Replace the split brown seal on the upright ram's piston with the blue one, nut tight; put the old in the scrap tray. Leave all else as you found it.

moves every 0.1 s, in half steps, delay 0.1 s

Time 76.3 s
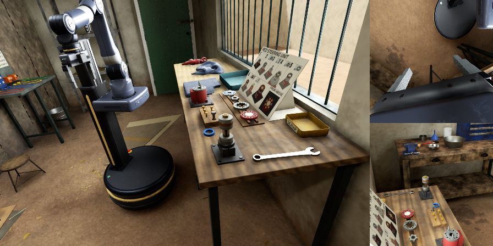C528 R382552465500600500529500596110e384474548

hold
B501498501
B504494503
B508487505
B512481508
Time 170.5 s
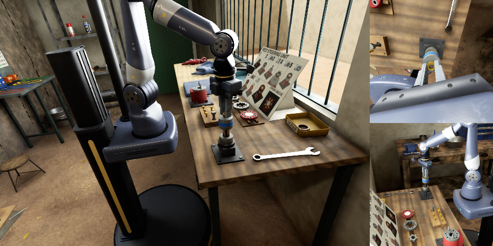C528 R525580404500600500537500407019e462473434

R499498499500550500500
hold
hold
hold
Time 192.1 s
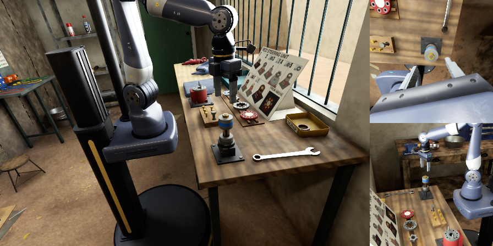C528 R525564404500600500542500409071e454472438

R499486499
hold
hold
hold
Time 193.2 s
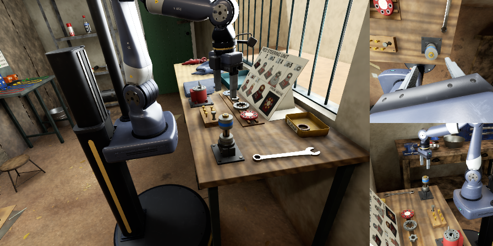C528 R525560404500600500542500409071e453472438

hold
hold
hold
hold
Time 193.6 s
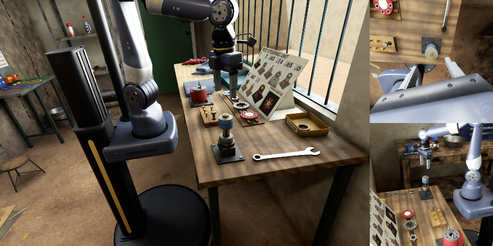C528 R525560404500600500542500409071e453472438

hold
hold
hold
hold
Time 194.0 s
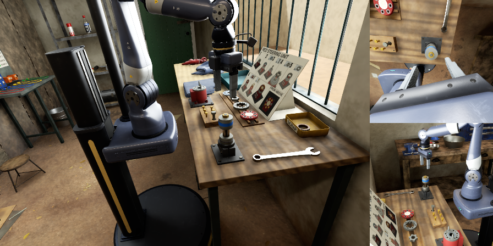C528 R525560404500600500542500409071e453472438

done
